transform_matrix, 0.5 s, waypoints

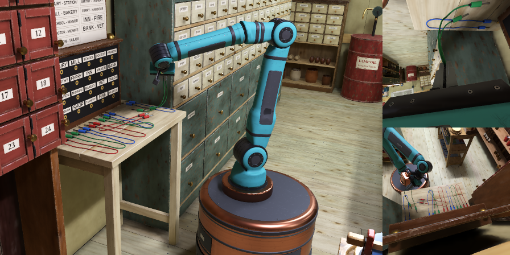R 484 115 192, 28 -72 -64, 93 36 1, 3. Camera -354 1794 678, 35 -86 -36, -92 -39 4
matrix: -0.224 0.933 0.280 0.484 0.594 0.359 -0.720 0.115 -0.772 0.005 -0.635 0.192; gripper: 0.003

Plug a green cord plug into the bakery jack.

matrix: -0.227 0.934 0.274 0.399 0.599 0.356 -0.718 0.117 -0.768 0.001 -0.640 0.080; gripper: 0.000
